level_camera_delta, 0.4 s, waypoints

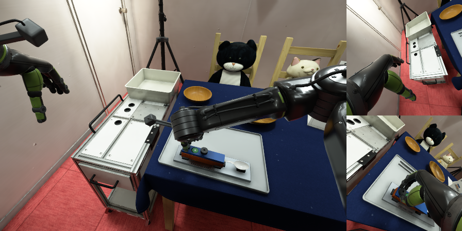R 47 442 373, 0 100 1, 30 -1 95, 17, tips 10 31 124, 24 62 125, 6 65 126, -10 43 56, -22 42 50. L -292 221 321, 0 100 0, 12 0 -99, 96, tips 15 12 123, 21 -106 124, 4 -106 125, -13 -107 122, -28 -104 102. Base. Camera 516, 0 63 77, 100 0 0

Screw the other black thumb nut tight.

R500500500500495500512t500493500i500508500m500507500r500499503l500499502 L500500500500500500500 B500500500
